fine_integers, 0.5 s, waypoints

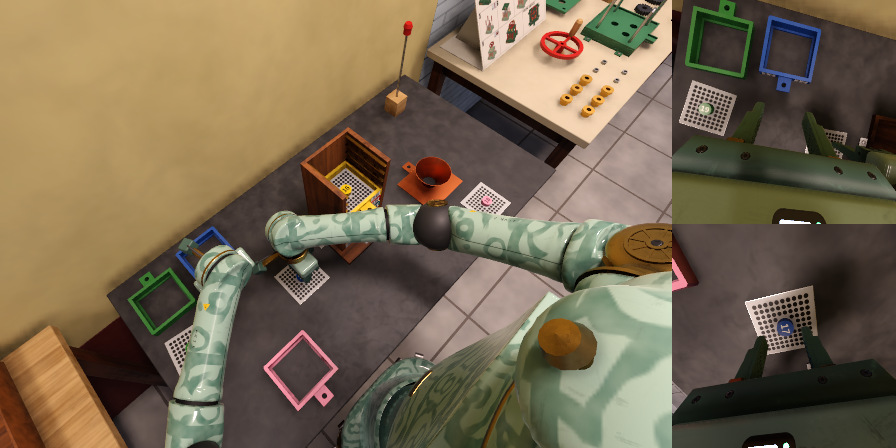R 513 -12 58, -1 0 -100, 100 1 -1, 48. L 590 129 145, 42 0 -91, -1 -100 0, 54. Base. Camera 216 133 895, 35 -32 -88, -69 -72 -1
51286,-1151,5791,-22113,-22258,118,4833,58990,12932,14491,-30655,175,-6808,5398,0,0,0

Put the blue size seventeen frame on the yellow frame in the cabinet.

51390,-1364,2531,-22171,-22254,69,4833,60998,12843,10979,-30265,149,-8461,5398,7,5,0
